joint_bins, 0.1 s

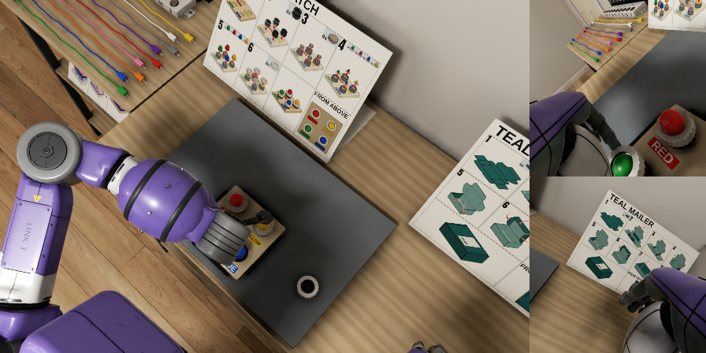R joints 144 52 -72 112 -97 98 -122, 500 -180 269, 0 0 -100, 100 0 0, 96, tips 15 -12 123, 21 106 124, 4 106 125, -13 107 122. L joints 149 43 -114 118 88 -110 153, 460 237 81, -1 0 -100, -9 -100 0, 25, tips 16 -19 124, 15 -72 126, 7 -45 63, -10 -43 56. Torso joints 327. Base. Camera 350 -79 987, 26 33 -91, 77 -63 0

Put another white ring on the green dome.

128 128 128 128 128 128 128 255 128 128 128 128 128 128 128 128 128 128 128 128 127 128 128 128 127 129 129 26 128 128 128 128 128 128 128 128 128 128 128 128 128 128 128 128
